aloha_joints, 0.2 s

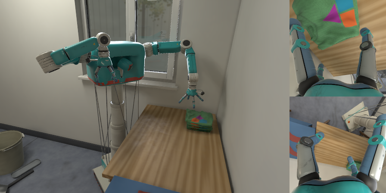R joints 71 61 -40 124 103 -111 -24, 350 -229 1279, 0 0 -100, -23 97 0, 87, tips 0 -51 124, 96 0 108, 0 49 124, -96 0 108. L joints 84 72 -121 95 -86 49 7, 422 453 1004, -3 11 -99, 87 -49 -8, 126, tips 0 73 123, 95 0 110, 0 -73 123, -94 0 110. Torso joints 648. Base. Camera 1249 -574 1560, -76 53 -38, 56 83 3
[1.464, 1.250, -2.106, 1.664, -1.505, 0.853, 0.126, 1.00, 0.000, 0.073, 0.123, 0.095, 0.000, 0.110, 0.000, -0.073, 0.123, -0.094, 0.000, 0.110, 1.238, 1.057, -0.700, 2.163, 1.801, -1.933, -0.416, 0.69, 0.000, -0.051, 0.124, 0.096, 0.000, 0.108, 0.000, 0.049, 0.124, -0.096, 0.000, 0.108, 0.648, 0.000, 0.000, 0.000]

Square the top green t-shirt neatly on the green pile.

[1.514, 1.190, -2.132, 1.727, -1.549, 0.858, 0.268, 1.00, 0.000, 0.073, 0.123, 0.097, 0.000, 0.109, 0.000, -0.073, 0.124, -0.095, 0.000, 0.109, 1.234, 1.057, -0.702, 2.165, 1.797, -1.930, -0.417, 1.00, 0.000, -0.071, 0.124, 0.097, 0.000, 0.109, 0.000, 0.072, 0.123, -0.096, 0.000, 0.109, 0.650, 0.000, 0.000, 0.000]
